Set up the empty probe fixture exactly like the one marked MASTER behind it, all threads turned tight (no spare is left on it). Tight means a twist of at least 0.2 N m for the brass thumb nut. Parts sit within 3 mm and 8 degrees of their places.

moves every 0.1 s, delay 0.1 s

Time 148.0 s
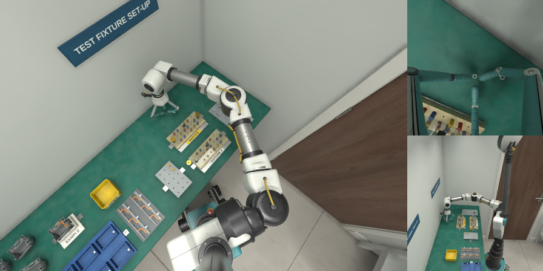C569 R445740378500600500564500577021t500483668i515508668m485508667e527657346

R500509499
hold
hold
hold
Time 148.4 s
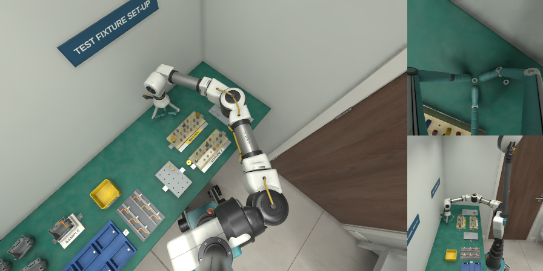C569 R445744379499600499564501577021t500483667i515508668m485508667e527659346

Rt500504500i495498500m504498500
R500499499
Rt500505500i495497500m504498500
Rt500504501i496497500m504498500
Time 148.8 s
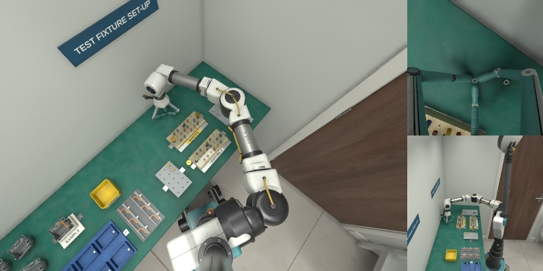C569 R445744379499600499564501577012t500487667i510506668m489506667e527659346

Rt500504501i496497500m504498500
Rt500505500i496497500m504497500
Rt500505500i495497500m504497500
Rt500501500i498499499m502499499
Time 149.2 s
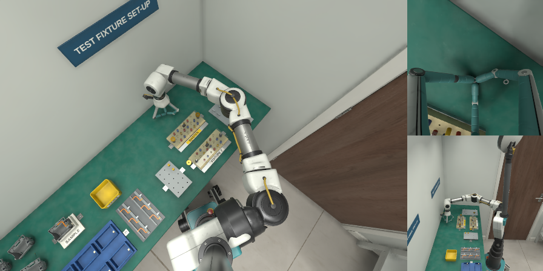C569 R445743379499600499564501577005t500492668i507504669m491505669e527658346

Rt500503498i495497496m505498496
Rt500503497i494497495m507497495
hold
Rm506497496
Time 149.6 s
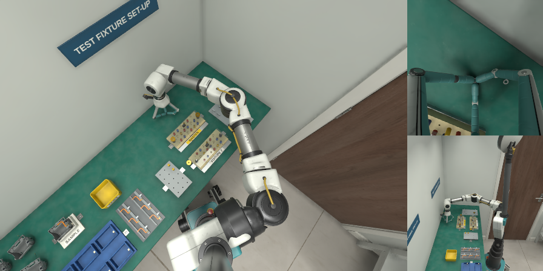C569 R445744379499600499564501577005t500491667i507504668m492505668e527658346

hold
hold
R500496498
R500492498
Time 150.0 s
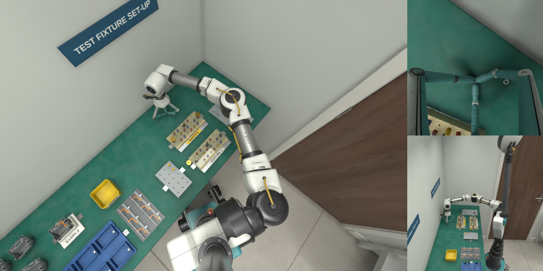C569 R445743379499600499564501577005t500491667i507504668m492505668e528658346

R500488498
R501484497
R505477491
R510470482
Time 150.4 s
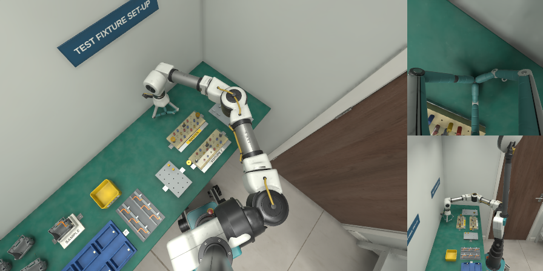C569 R446738377499600499564501577005t500491667i507504668m492505668e529656346

R518468468e530478504
R526472456e538478504
R532479448500500499500e542483503
R535484444
